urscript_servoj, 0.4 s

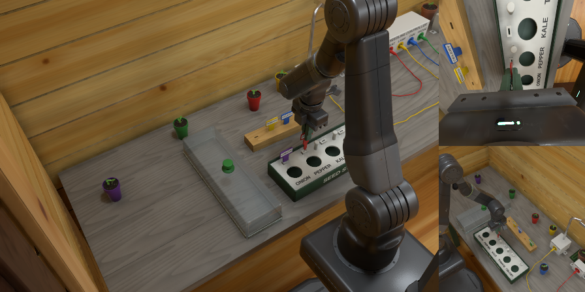R joints 5 32 109 0 39 84, 428 -98 127, 0 0 -100, -100 -2 0, 2. Torso joints 470. Base. Camera -254 555 1077, 61 -31 -73, -51 -86 -6
servoj([0.0882, 0.5580, 1.9012, -0.0025, 0.6808, 1.4668])
rq_move(250)
set_torso([0.470])
set_base([0.000, 0.000, 0.0000])

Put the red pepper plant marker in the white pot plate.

servoj([0.0889, 0.5850, 1.9067, -0.0023, 0.6480, 1.4664])
rq_move(254)
set_base([0.000, 0.000, -0.0001])
